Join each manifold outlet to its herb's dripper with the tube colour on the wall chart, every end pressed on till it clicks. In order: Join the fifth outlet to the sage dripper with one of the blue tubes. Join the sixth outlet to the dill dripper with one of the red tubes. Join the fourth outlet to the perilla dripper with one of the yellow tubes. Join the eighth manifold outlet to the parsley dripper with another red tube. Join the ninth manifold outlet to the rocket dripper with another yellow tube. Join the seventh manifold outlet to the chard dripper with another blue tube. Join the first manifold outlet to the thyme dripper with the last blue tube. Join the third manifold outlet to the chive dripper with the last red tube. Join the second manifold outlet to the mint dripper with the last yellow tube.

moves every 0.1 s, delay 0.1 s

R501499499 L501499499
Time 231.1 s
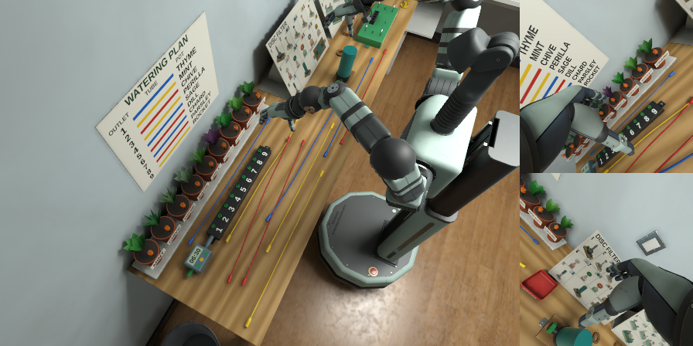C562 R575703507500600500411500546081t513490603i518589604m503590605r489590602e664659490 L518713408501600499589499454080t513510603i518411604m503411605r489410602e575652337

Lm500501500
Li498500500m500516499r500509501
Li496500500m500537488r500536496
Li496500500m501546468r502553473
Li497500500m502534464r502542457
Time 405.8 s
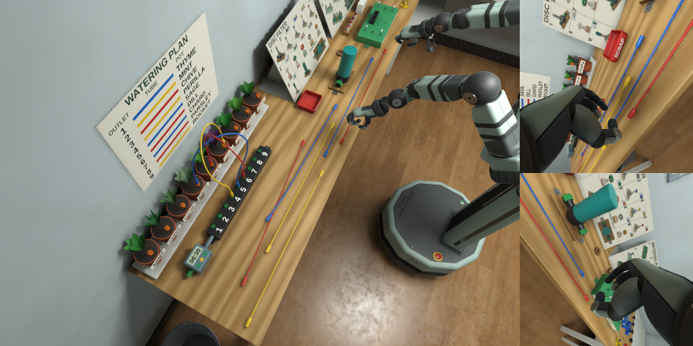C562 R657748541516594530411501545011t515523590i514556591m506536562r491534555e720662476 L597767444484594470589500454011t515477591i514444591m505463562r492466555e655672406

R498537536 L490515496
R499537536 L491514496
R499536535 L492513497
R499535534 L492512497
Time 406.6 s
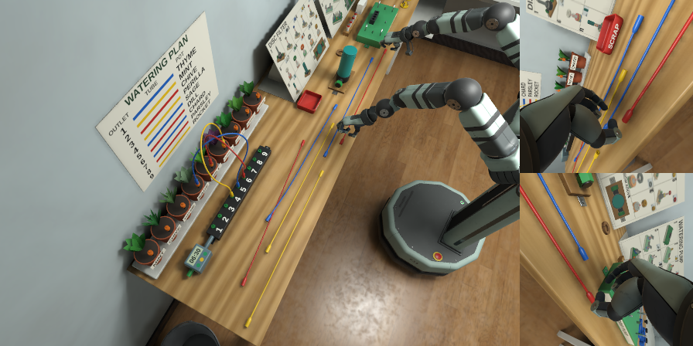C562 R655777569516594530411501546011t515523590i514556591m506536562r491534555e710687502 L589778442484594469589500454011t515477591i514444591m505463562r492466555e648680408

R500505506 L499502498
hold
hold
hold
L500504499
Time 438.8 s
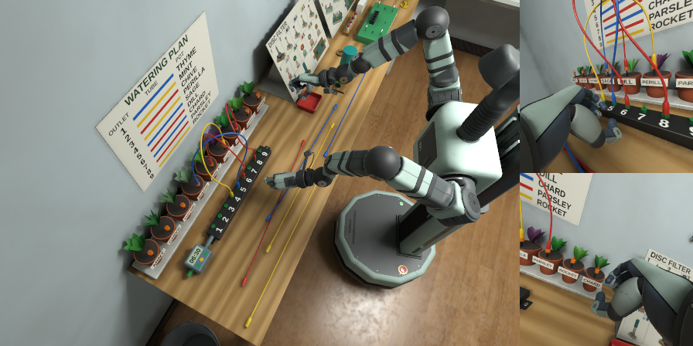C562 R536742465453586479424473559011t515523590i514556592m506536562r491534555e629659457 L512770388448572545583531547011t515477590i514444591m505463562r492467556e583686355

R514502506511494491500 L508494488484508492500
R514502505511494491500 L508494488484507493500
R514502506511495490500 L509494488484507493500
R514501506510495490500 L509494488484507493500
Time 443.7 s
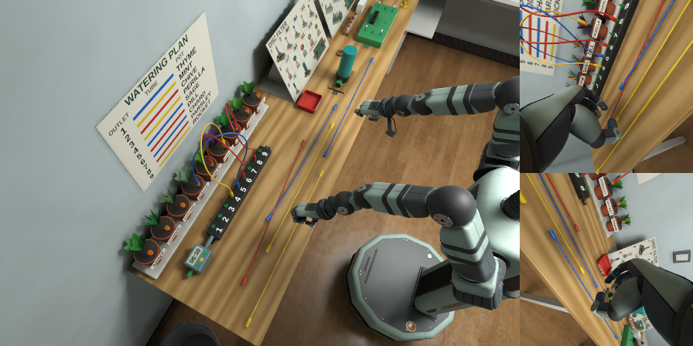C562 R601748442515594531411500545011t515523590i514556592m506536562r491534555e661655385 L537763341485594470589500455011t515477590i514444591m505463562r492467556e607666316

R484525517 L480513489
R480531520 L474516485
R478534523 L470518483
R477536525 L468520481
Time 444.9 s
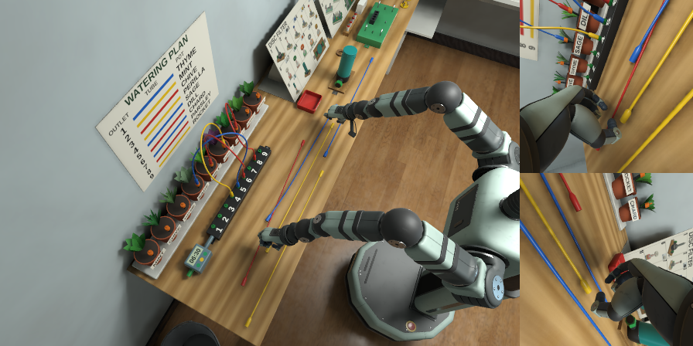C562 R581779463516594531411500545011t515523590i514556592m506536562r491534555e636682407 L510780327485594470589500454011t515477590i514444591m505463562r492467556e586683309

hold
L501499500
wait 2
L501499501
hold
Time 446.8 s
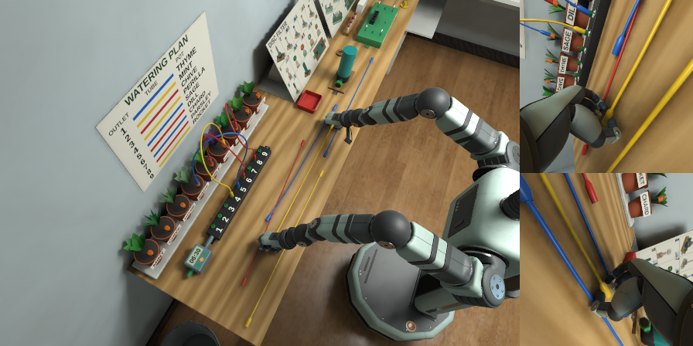C562 R580790463516594530412500547009t515523590i515554591m506536562r491534555e632690409 L510790327484594470588500453009t515476590i515445591m505463562r492467556e582690311

Ri500495500 L501500500i500504500
Rt500502500i500495500 Li500504500
Rt500502500i500495500 Lt500499500i501504500
Rt500503500i500495500 Lt500502500i500501500
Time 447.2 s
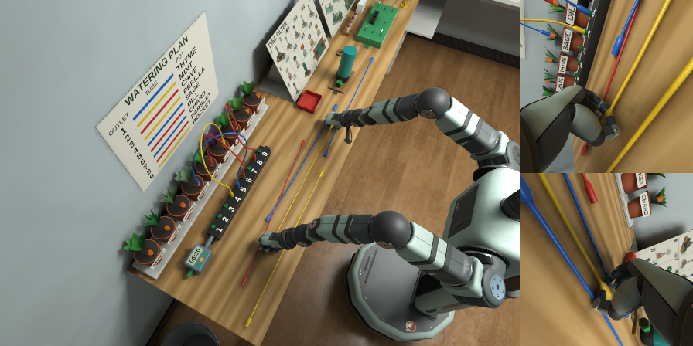C562 R579790463516594531412500547004t514527590i515550592m506536562r491534555e631690409 L510790327484594470588500453003t515472590i515450591m505463562r492467556e582690311

Rt501502498i501496498 Lt500498498i500503498m500500499r500499498
Rt501507497i502493496m500500498r500500498 Lt501493496i501506496m500500497r500500497
Rt501510495i502490494m500500497 Lt501492496i502507496
Rr500500497 Li501507497m500500497r500500498
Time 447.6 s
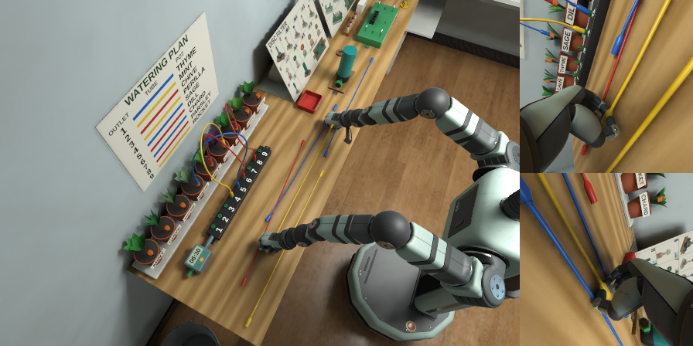C562 R579790463516594531412499547002t515528590i516548591m506536562r491534555e631690409 L510790327484594470589500453002t515472589i515452591m506463561r492466554e582690311

Rm500500497 Lt500496499i500504499m500500497r500500498
R502502499r500500498 Lt500497500i500503499r500500498
Rm500500497r500500498 Lm500500497r500500498
R502498499 L501495500r500500498
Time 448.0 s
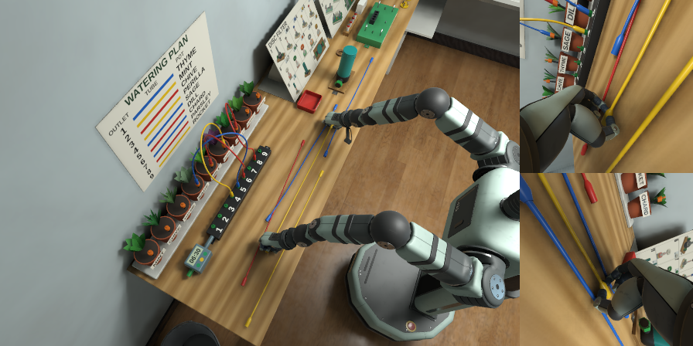C562 R579790463516594531412499547001t515528590i515548591m506536558r491534552e631690409 L510790327484594470589500453001t515472590i515452591m506463557r492466551e582690311

R501492499m500500497r500501498 L501489500m500500498r500500498
R501486499499500500500i502490495r500501498 L501485500
R501483500499500501500t500506498i501493497m500500498r500501498 L501483499501500500500
R501483500498500504500t501503499i501495498m500501498r500501498 L501483499504500500500t501496498i501504498m500499499r500499499
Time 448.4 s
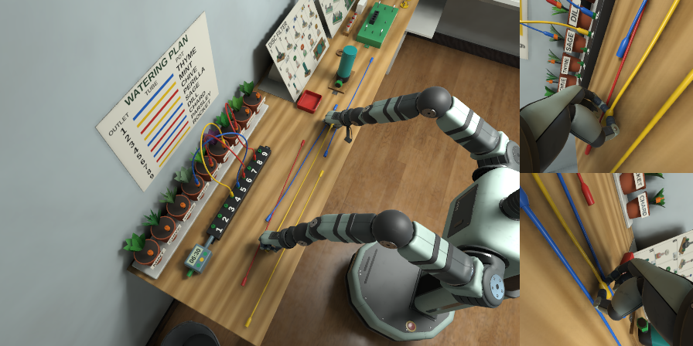C562 R579787463516594530412500547001t515528590i516548592m506536555r491534549e632688408 L510787327484594470588500453002t515472590i515452591m506463555r492466549e583688311

R501484500497501506500 L502484499508500501500
R501483500494501509500r500501499 L502483499512499501500
R502481499492501512500t500504498r500501500 L502481498515498500500
R502479499491501515500 L502479499517498500500t500496499r500499499
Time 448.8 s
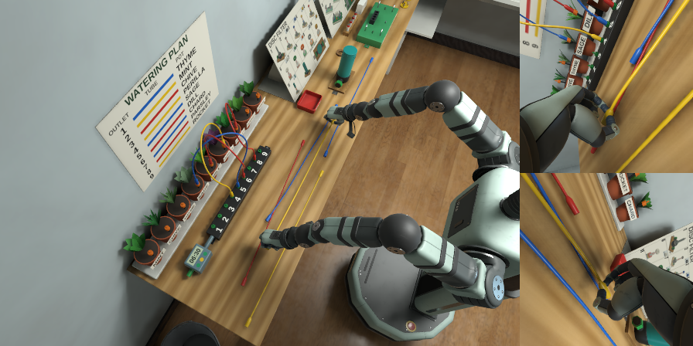C562 R579781463509596525412495548002t515528590i516547592m506537553r491536547e637683410 L510780327484596479589505454002t515472590i516452591m506462554r492465548e584683305

R503478499490501515500 L502478499518499500500
R503478498490502515500 L503478499518498500500
R502478497490503515500 L503478499518497500500
R502478496489503515500 L504478500518496500500
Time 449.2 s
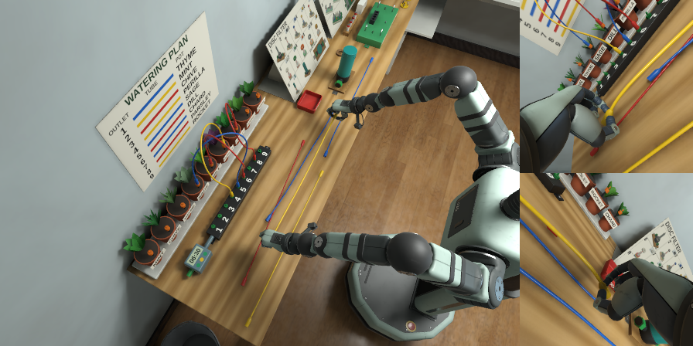C562 R579772462488599512416484551002t515528590i516547592m506537553r491536547e647677418 L511772328484599504590516459002t515471590i516451591m506462554r492464547e585678292

R502478496489503515500 L505479500518495500500
R503478496489504514500 L506479501518495499500
R503479496490504514500 L505479501518496499500
R503479495490505514500 L506479501518496499500
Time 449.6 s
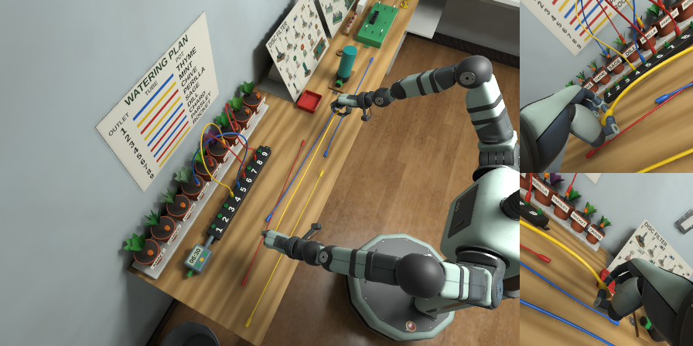C562 R579763460468595498423475559002t515528590i516547592m506537553r491536547e658673424 L512763329483595528592525471002t515471590i516451591m506462554r492464547e587675280

R502480493489505514500 L508480502517495499500
R502481490489505513500 L510481503516494499500
R503482489488506512500 L511482505517493498500
R503482487488507512500 L512483506517492497500
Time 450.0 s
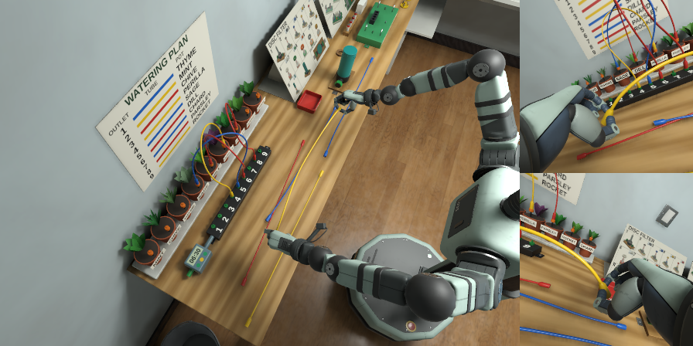C562 R579755457450585487433471568002t515528590i516547592m506537553r491536547e667672428 L515754330481585549594529485002t515471590i516451591m506462554r492464547e589675270

R502483486488508512500 L513483506516492497500
R502483486488507512500 L513483506516493497500
R503483487488507512500 L513483506517493497500
R503483485488507512500 L513483507517493497500
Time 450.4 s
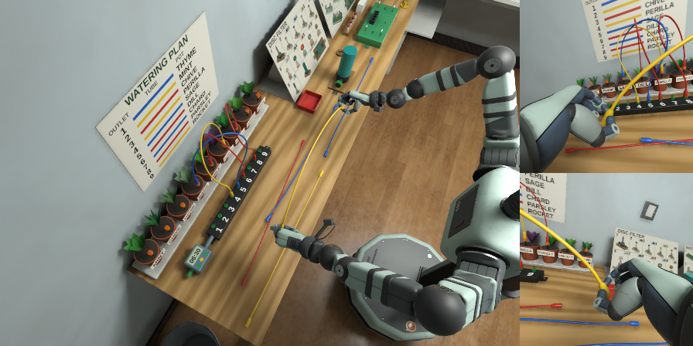C562 R579747451434572479445473579002t515528590i516547592m506537553r491536547e673671429 L520747334478572565596527502002t515471590i516451591m506462554r492464547e592674264

R501483483488507512500 L515483508516493498500
R500483475488508511500 L520484514515492497500
R498483465488508509500 L528484522515491495500
R497484457487508509500 L533483528515492495500
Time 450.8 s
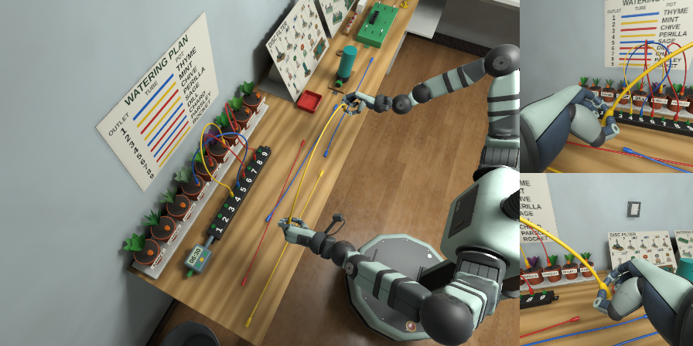C562 R579740443421556476459480589002t515528590i516547592m506537553r491536547e677669429 L526740338473557578596520518002t515471590i516451591m506462554r492464547e594673261

R496484455487509509500 L535483530515492495500
R496485457488508508500 L533485528514492495500
R497487463489507506500 L529487525512493495500
R498490472491506505500t501504499 L523489519509495496500
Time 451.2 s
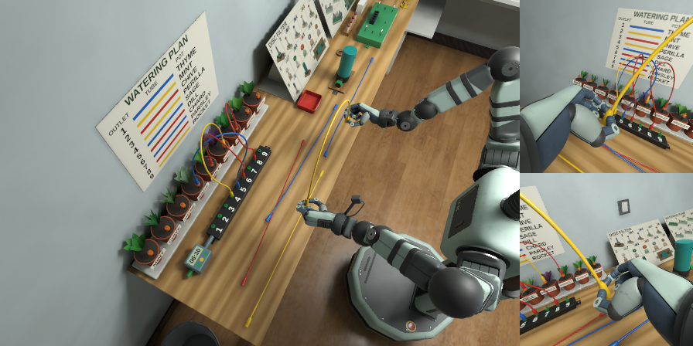C562 R577733425412541477471492595002t515528590i516547592m506537553r491536547e671662417 L539733350467542585594508533002t515471590i516451591m506462554r492464547e598665274

R499492479494504504500m500500501 L517492514507496497500
R500495488496502502500 L510495507
R500498495498501501500 L504498503
hold
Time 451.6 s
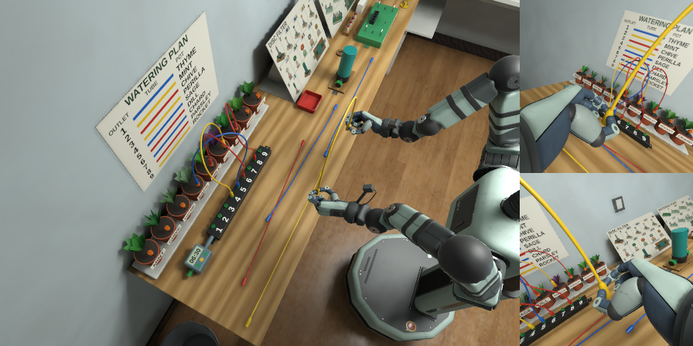C562 R576729416409534478477500597002t515528590i516547592m506537553r491536547e666658405 L546729357463535586592501539002t515471590i516451591m506462554r492464547e603661287

hold
hold
hold
hold
